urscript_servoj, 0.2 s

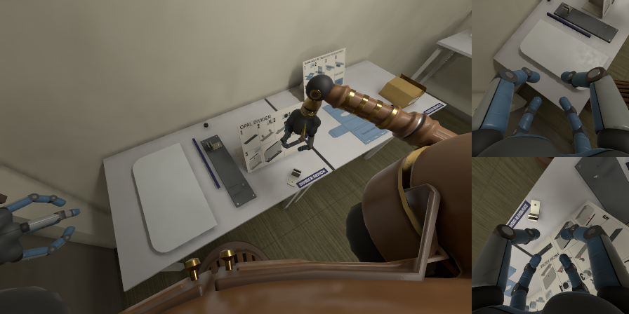R joints 80 74 -95 124 74 -95 31, 520 -401 285, 0 0 -100, 97 23 0, 65, tips 0 -42 179, 42 0 179, 0 42 179, -42 0 179. L joints -46 -48 97 144 88 -95 101, 357 457 382, 50 -35 -79, -4 -92 38, 65, tips 0 42 178, 42 0 179, 0 -42 179, -42 0 179. Torso joints 541. Base. Head -14 57. Camera 101 -17 922, 53 -13 -84, -24 -97 0
servoj([1.4046, 1.2979, -1.6559, 2.1695, 1.2950, -1.6512, 0.5377]) # right
rq_move(170) # right
set_thumb([0.000, -0.042, 0.179]) # right
set_index([0.042, 0.000, 0.179]) # right
set_middle([0.000, 0.042, 0.179]) # right
set_ring([-0.042, 0.000, 0.179]) # right
servoj([-0.7972, -0.8398, 1.7016, 2.5067, 1.5369, -1.6511, 1.7543]) # left
rq_move(170) # left
set_thumb([0.000, 0.042, 0.178]) # left
set_index([0.042, 0.000, 0.179]) # left
set_middle([0.000, -0.042, 0.179]) # left
set_ring([-0.042, 0.000, 0.179]) # left
set_torso([0.541])
set_base([0.000, 0.000, 0.0000])
set_head([-0.2437, 0.9938])

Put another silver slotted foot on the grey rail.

servoj([1.4714, 1.2191, -1.7266, 2.1486, 1.1906, -1.6338, 0.7181]) # right
set_thumb([0.000, -0.043, 0.179]) # right
set_thumb([0.000, 0.043, 0.178]) # left
set_base([0.000, 0.000, 0.0004])
set_head([-0.2425, 0.9938])
